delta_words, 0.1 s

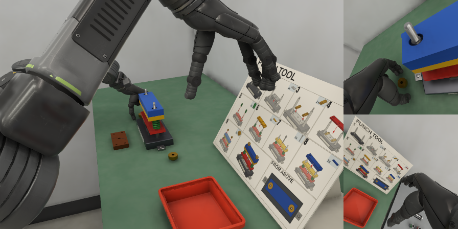R 74 155 450, 0 100 0, 96 0 27, 96, tips 15 -12 123, 21 106 124, 4 106 125, -13 107 122, -28 104 102. L -152 467 1090, 0 100 0, -81 0 -58, 59, tips 15 -10 124, 23 -83 126, 6 -84 125, -10 -40 66, -21 -39 60. Base. Camera 483, -3 40 92, 100 7 0

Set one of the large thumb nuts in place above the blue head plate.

R right 0 L up 1 close 7t500494500i500505500m500505500r500500500l500500500 B500500500
